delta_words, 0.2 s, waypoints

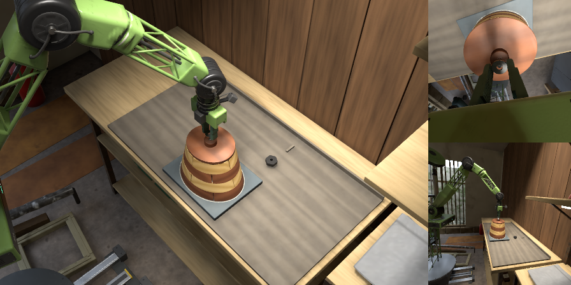R -36 1132 977, 0 100 0, 67 0 -75, 29. Base. Camera 1372, -2 77 64, 100 2 0

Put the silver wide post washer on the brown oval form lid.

R down 6 close 9 B500500500
